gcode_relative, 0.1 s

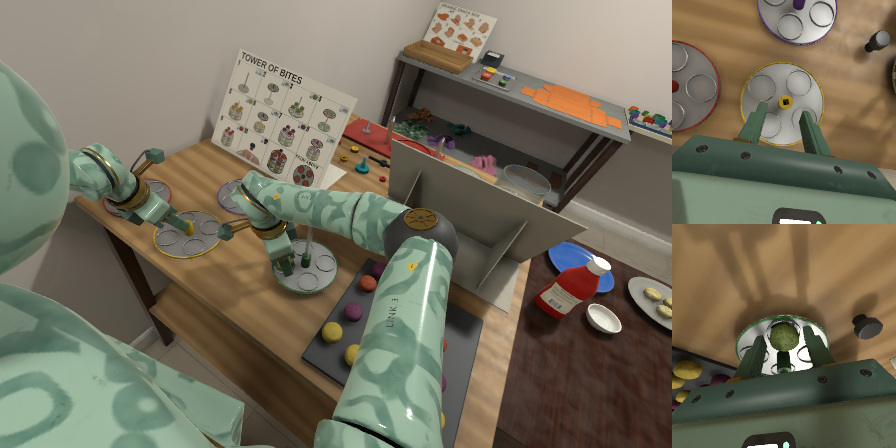R 499 -14 37, 18 -18 -97, 72 70 0, 52. L 473 242 67, 48 -13 -87, -27 -96 -1, 46. Base. Camera 98 -188 605, 70 13 -70, 34 -93 16

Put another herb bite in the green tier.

T1 G91 G1 X-1.6 Y-0.6 Z10.4
